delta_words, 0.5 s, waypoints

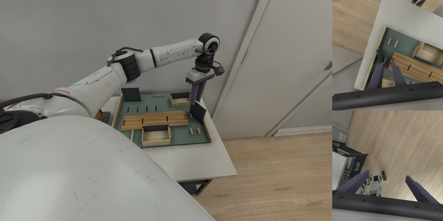R 455 241 -151, 0 100 0, 37 0 -93, 128. L 148 394 466, 0 100 -1, -82 -1 -57, 28. Base. Head 43 45. Camera 1361, 0 71 71, 100 0 0

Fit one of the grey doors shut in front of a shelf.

R right 0 tipaway 0 L right 38 down 4 away 4 tipaway 1 cw 4 close 3 B500500500 E499500
